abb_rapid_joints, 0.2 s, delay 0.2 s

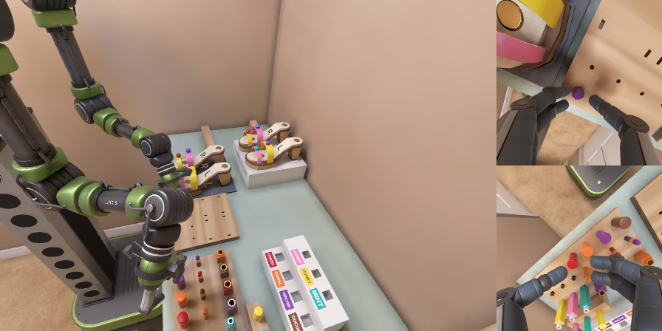R joints 37 -7 115 -41 -103 -103, 302 -473 948, 0 1 -100, 58 81 0, 28, tips 0 -24 129, 12 22 130, -12 22 131. L joints -51 -4 96 14 -54 158, 330 -121 853, 0 0 -100, 37 -93 0, 28, tips 0 23 146, 12 -22 147, -12 -22 146. Torso joints 735. Base. Camera 389 -747 1539, 25 72 -64, 96 -29 5
T_ROB_R: MoveAbsJ [36.6,-7.1,115.2,-41.2,-103.5,-102.7], vmax, fine, tool0;
T_ROB_R: g_MoveTo 28.4;
T_ROB_R: Set_thumb [0.0,-23.6,129.3];
T_ROB_R: Set_index [11.5,21.9,130.3];
T_ROB_R: Set_middle [-11.5,22.0,130.6];
T_ROB_L: MoveAbsJ [-50.9,-4.1,96.2,13.7,-54.1,158.5], vmax, fine, tool0;
T_ROB_L: g_MoveTo 27.7;
T_ROB_L: Set_thumb [0.0,22.8,146.0];
T_ROB_L: Set_index [11.5,-21.9,146.8];
T_ROB_L: Set_middle [-11.5,-22.2,146.4];
Set_torso [734.9];
Set_base [0.0,0.0,0.0];

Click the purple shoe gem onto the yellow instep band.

T_ROB_R: MoveAbsJ [36.6,-7.0,115.2,-41.2,-103.5,-102.7], vmax, fine, tool0;
T_ROB_R: Set_thumb [0.0,-23.7,128.8];
T_ROB_R: Set_index [11.5,22.3,130.3];
T_ROB_R: Set_middle [-11.5,21.9,130.7];
T_ROB_L: MoveAbsJ [-50.8,-3.8,93.2,14.3,-51.3,157.5], vmax, fine, tool0;
T_ROB_L: g_MoveTo 28.1;
T_ROB_L: Set_thumb [0.0,22.9,146.0];
T_ROB_L: Set_index [11.5,-22.4,146.8];
T_ROB_L: Set_middle [-11.5,-22.2,146.8];
Set_base [0.2,-0.1,0.0];
